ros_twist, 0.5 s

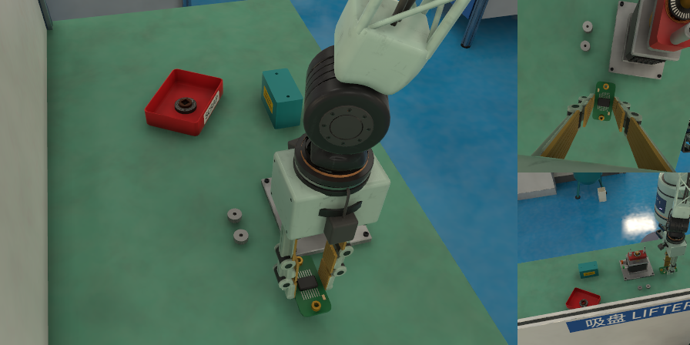R 412 527 66, 0 1 -100, -25 -97 -1, 47. Base. Camera 102 818 732, 58 -36 -73, -50 -87 3

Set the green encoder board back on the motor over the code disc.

twist: {linear: {x: 0.043, y: -0.035, z: 0.215}, angular: {x: 0.00, y: 0.00, z: 0.00}}
gripper: {position: 0.041}
cmd_vel: {linear: {x: 0.000, y: 0.000}, angular: {z: 0.000}}
